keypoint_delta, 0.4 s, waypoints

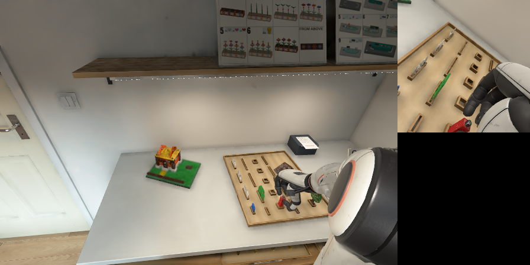R 350 654 492, -1 100 0, -12 0 99, 14, tips 24 41 155, 24 92 157, 9 61 106, -14 57 94, -31 56 84. Base. Camera 705, 0 54 84, 100 0 0

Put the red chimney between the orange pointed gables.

R500504499501499497500499506t500500500i500500500m500500499r500500500l500500500 B500500500
